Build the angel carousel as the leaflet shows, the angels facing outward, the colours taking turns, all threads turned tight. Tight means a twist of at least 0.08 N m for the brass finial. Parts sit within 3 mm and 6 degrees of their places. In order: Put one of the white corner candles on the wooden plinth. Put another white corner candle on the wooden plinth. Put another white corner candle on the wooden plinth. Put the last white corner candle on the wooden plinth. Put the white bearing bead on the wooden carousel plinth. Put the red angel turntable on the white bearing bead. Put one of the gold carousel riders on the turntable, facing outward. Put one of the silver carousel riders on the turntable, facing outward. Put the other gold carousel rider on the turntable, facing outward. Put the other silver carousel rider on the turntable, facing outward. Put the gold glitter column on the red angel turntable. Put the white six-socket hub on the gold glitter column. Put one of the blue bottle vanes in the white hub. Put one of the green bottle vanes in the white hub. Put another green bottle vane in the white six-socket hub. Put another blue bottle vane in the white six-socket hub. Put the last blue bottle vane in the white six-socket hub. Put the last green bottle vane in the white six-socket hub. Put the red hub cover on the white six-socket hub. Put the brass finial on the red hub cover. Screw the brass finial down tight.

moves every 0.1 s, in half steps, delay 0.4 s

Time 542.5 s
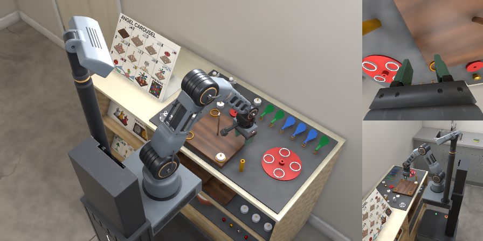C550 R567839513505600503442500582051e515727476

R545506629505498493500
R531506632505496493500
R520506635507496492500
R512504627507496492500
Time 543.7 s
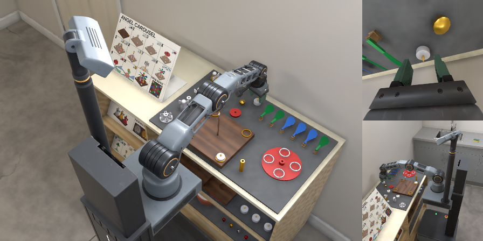C550 R589844578516598512437501578051e528771509

R505516504
R510530508502500501500
R512540508
R508534507
R503522503
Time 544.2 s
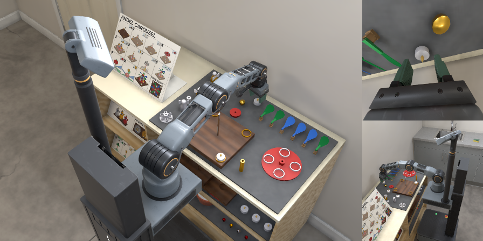C550 R589844578516598513437500578051e528772509

hold
hold
R500500500500500500481
hold
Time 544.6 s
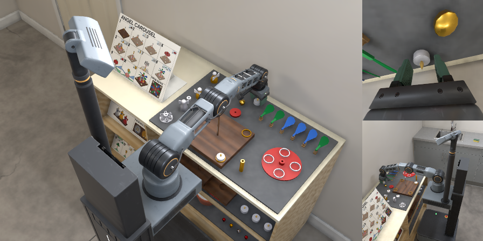C550 R591851579516598513437500578051e530781510

hold
hold
hold
hold
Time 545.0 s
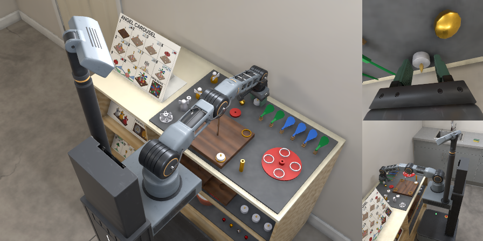C550 R591852580516598513437500578051e530782511

hold
R500500500500500500496
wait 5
R501484498
R499470496
R493464478
R484472456
R475478427
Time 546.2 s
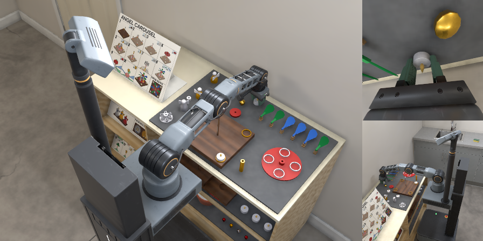C550 R591852580516598513437500578034e530782511

R467482408
R460482392
R456482385
R455482382
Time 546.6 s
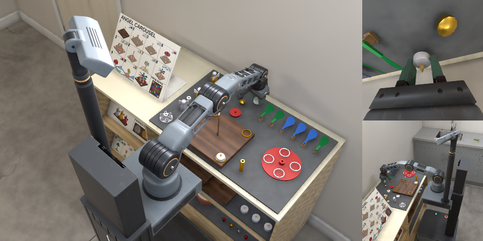C550 R590846575516598514437500578034e529770508

R455482382
R459484390499500502500
R463486402
R474498429
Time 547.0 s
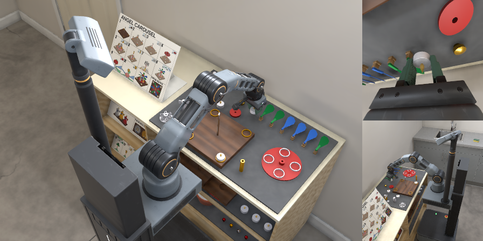C550 R582842554517598514437500578034e524747497

R484512460
R495514485
R499508496
hold
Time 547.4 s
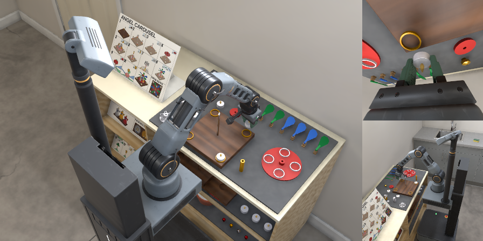C550 R574838532517598514437499578034e518732484

hold
hold
hold
hold
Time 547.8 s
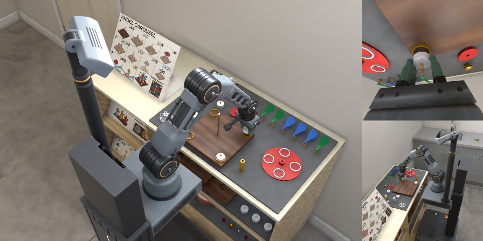C550 R572840526516598514437499578034e517731482

R500510500
R500520500
R500524500
R500520500501500498500
R500512500
hold
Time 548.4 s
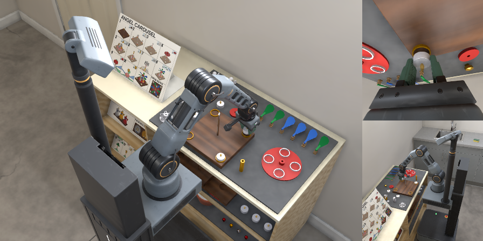C550 R572842526516598514437499578034e518731483

hold
hold
R500500500500500500511
hold
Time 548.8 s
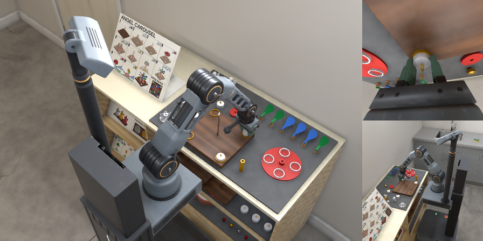C550 R572845526517598514437500578034e519733484

hold
hold
hold
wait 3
R500482500
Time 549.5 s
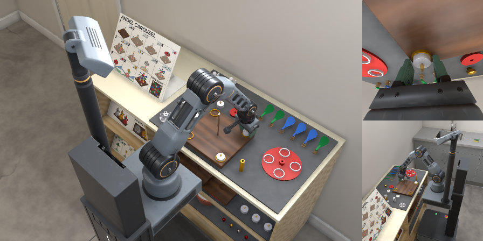C550 R572845526517598514437500578045e519733484

R501466503499500502505
R503456516
R506460536497500503500
R512472568494498504500
R514486596494498506500
R502496613493496508500
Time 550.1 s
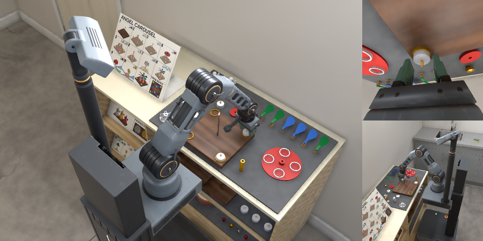C550 R572842526517598514437500578045e518732483

R482498615493496508500
R457500610495498509500
R436504600495498509500
R415514582493496508500
